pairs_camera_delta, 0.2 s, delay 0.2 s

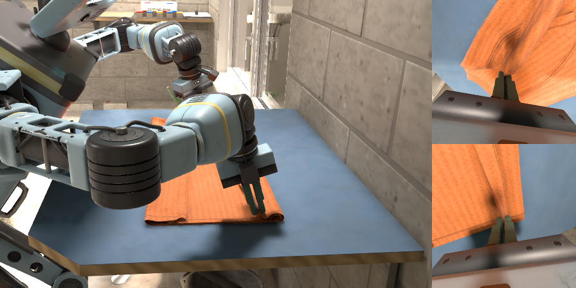R 84 128 1015, 26 89 38, 96 -29 3, 6. L -51 -93 1497, 17 85 50, -74 45 -50, 3. Base. Camera 1302, 3 -94 -35

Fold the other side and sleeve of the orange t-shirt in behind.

R: position x=-3 y=+3 z=+1 rotation rx=+0.5 ry=+1.1 rz=-2.7 grip=+1 | L: position x=-31 y=+31 z=+10 rotation rx=+2.3 ry=-7.2 rz=-5.1 grip=-3 | base forward=+0 left=+0 turn_left=+0.0
